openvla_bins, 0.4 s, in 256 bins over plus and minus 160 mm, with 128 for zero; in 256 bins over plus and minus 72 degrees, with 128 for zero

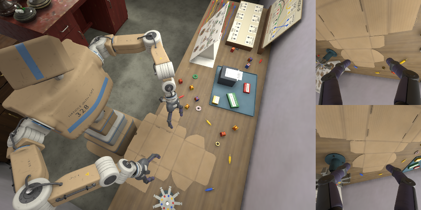R -13 313 774, 52 27 81, 29 -95 14, 89, tips 0 -53 146, 0 52 147. L 105 85 875, 24 78 58, 59 -59 55, 89, tips 0 53 146, 0 -53 147. Base. Camera 1785, -3 -44 -90

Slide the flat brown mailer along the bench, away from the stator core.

128 128 128 128 128 128 179 128 128 128 128 128 128 129 131 130 126 125 125 179 128 128 128 128 128 128 128 128 128
